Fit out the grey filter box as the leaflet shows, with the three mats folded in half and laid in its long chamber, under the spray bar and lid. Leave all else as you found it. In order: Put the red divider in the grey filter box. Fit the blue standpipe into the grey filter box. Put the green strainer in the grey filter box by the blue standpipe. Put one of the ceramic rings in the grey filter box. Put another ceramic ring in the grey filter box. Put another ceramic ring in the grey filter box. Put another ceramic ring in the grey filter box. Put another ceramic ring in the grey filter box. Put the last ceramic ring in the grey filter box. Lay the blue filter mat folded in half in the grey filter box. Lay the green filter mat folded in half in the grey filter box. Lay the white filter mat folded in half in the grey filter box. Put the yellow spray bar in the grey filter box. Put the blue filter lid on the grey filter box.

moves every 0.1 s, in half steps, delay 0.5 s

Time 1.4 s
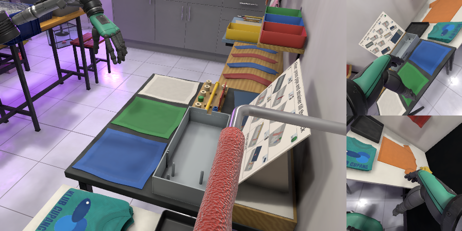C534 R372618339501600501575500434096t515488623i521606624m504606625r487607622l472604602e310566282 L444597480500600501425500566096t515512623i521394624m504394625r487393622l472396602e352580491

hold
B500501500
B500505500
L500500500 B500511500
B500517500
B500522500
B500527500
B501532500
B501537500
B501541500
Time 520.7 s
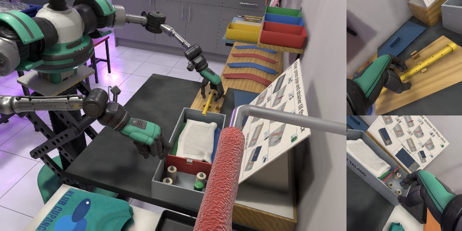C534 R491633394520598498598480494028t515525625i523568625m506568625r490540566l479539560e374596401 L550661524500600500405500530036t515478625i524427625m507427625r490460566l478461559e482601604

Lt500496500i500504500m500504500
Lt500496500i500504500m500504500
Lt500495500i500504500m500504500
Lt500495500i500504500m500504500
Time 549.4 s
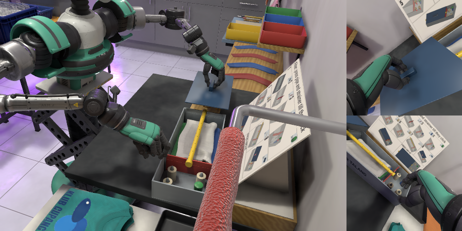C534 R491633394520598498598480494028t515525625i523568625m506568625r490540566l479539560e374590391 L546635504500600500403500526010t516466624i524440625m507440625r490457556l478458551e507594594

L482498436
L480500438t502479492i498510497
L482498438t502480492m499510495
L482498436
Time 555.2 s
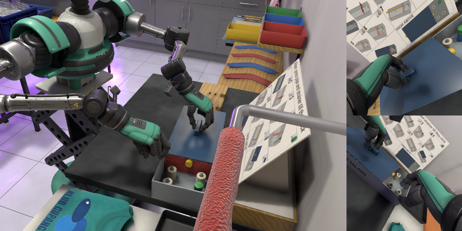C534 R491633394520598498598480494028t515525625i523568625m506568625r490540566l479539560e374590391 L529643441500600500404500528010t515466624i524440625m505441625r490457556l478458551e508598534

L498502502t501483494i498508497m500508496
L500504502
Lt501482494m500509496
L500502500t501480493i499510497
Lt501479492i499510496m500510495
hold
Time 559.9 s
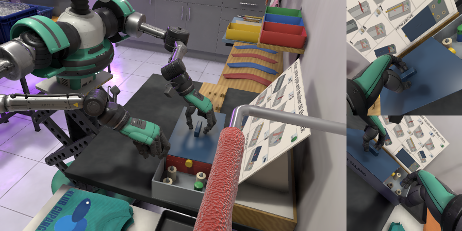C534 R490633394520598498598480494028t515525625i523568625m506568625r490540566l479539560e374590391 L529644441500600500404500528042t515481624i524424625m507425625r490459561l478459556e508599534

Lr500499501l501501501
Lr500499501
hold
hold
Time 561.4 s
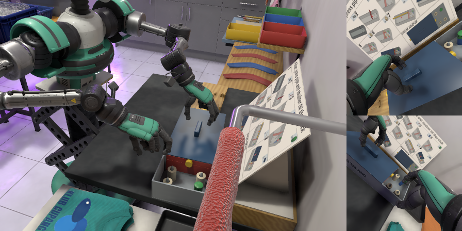C534 R489629394520598498598480494059t515510625i523584625m506584625r490540566l479539560e372589392 L529633445502600499404502528059t515490624i523416625m506416625r491460566l479461560e510595537

R482480502 L501466574499504492500
R480480502 L503472575499504492500
R478482500500500498500 L505476575499506494500
R476484500 L506484577498508496500e493494588
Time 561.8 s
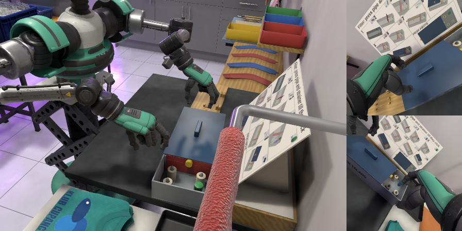C534 R487625394521598498598479494060t515510625i523584625m506584625r490540566l479539560e370587392 L529625456507600498405507530059t515490624i523416625m506415625r491460566l479461560e513593547

R476484502500500498500 L506486579500508498500e487492589
R478482502500500498500 L508488581500508498500e481494595
R478480502 L508488581498508498500
R476484502500500498500 L508492581498508496500
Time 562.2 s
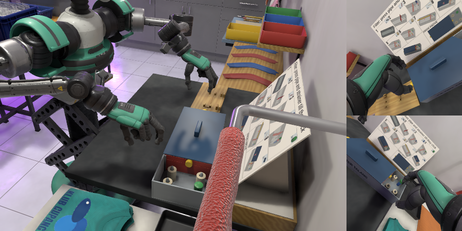C534 R483621395522598498597478494060t515510625i523584625m506584625r490540566l479539560e366585394 L530619471513599495406514533059t515490624i523416625m506415625r491460566l479461560e514591562

R476482502 L508490579498508496500
R476482502500500498500 L508492579500508498500
R476484500 L508492579500508498500
R480486502500500498500 L507492571500508498500
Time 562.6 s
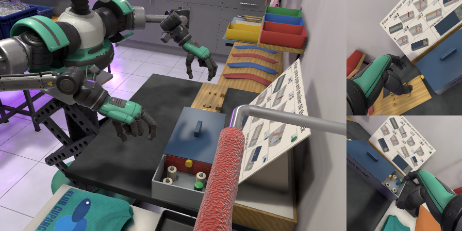C534 R479617395524597498597476494060t515510625i523584625m506584625r490540566l479539560e361583396 L531616487515599493409516538059t515490624i523416625m506415625r491460566l479461560e512590581

R484488502 L506494559498506498500
R488490501 L504494543498506498500
R490494499 L503496530
L502498516
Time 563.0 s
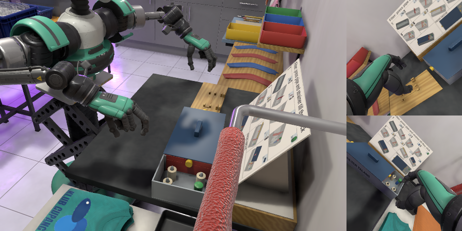C534 R474614395525597498597475494060t515510625i523584625m506584625r490540566l479539560e356582399 L533614504517598492412519543059t515490624i523416625m506415625r491460566l479461560e504590600

hold
hold
hold
hold
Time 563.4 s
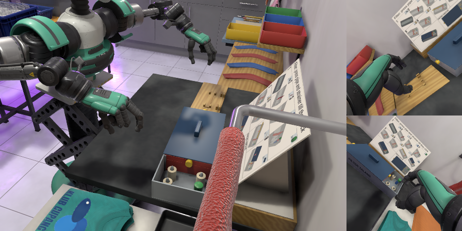C534 R470612396526597498596474494060t515510625i523584625m506584625r490540566l479539560e352580402 L534613516518598490414521547059t515490624i523416625m506415625r491460566l479461560e491588615

hold
hold
hold
hold
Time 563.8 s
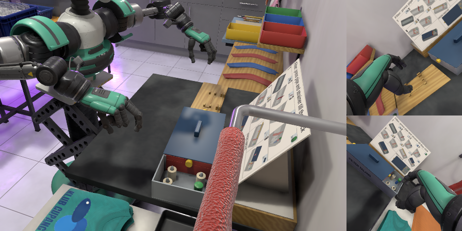C534 R470612396526597498596474494060t515510625i523584625m506584625r490540566l479539560e352580402 L534613516518598490414521547059t515490624i523416625m506415625r491460566l479461560e491588616

hold
hold
hold
hold
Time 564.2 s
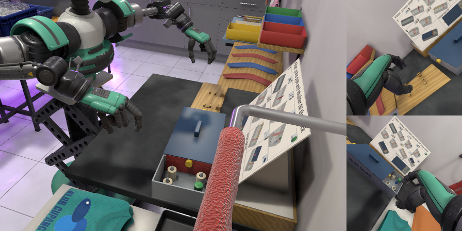C534 R470612396526597498596474494060t515510625i523584625m506584625r490540566l479539560e352580402 L534613516518598490414521547059t515490624i523416625m506415625r491460566l479461560e491588616

hold
hold
hold
hold
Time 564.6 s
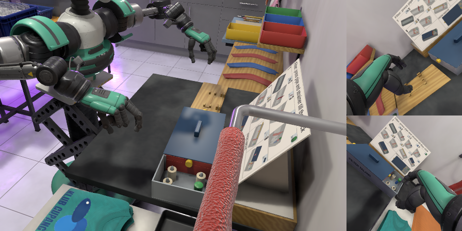C534 R470612396526597498596474494060t515510625i523584625m506584625r490540566l479539560e352580402 L534613516518598490414521547059t515490624i523416625m506415625r491460566l479461560e491588616

done
